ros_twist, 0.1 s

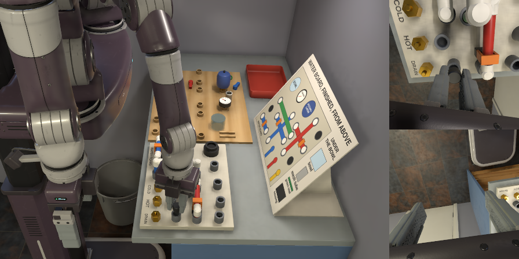R 94 -381 247, 0 0 -100, 0 100 0, 94. L 273 -205 72, 0 1 -100, 96 -28 -1, 20. Base. Camera 278 -832 828, 4 77 -63, 100 -2 4

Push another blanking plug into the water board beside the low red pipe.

right_twist: {linear: {x: 0.000, y: 0.000, z: 0.000}, angular: {x: 0.00, y: 0.00, z: 0.00}}
right_gripper: {position: 0.094}
left_twist: {linear: {x: -0.003, y: -0.001, z: -0.025}, angular: {x: 0.00, y: 0.00, z: 0.00}}
left_gripper: {position: 0.001}
cmd_vel: {linear: {x: 0.000, y: 0.000}, angular: {z: 0.00}}
